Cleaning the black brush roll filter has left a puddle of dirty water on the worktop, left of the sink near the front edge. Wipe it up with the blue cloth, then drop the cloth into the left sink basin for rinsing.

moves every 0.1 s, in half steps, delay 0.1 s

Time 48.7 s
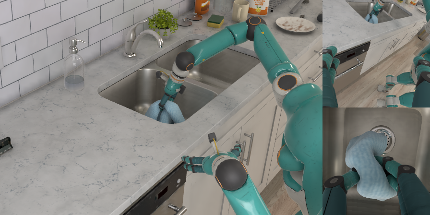C532 R516781700471595514543500590001t500484645i512501647m488503646e598702721 L545721544493543590595475520126t500575645i512426647m488426647e594751469

R500500500
hold
hold
hold
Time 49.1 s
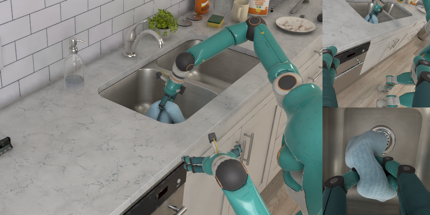C532 R516781700471595514543500590001t500484645i512501647m488503646e598702721 L545721544493543590595475520126t500575645i512426647m488426647e594751469

hold
hold
hold
hold
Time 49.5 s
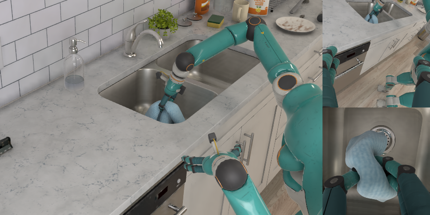C532 R516781700471595514543500590001t500484645i512501647m488503646e598702721 L545721544493543590595475520126t500575645i512426647m488426647e594751469

Rt500519491i500486492m500487493
Rt500494502i500515503m500515503
Rt500466502i500547503m500547503
Rt500457501i500554501m500553501
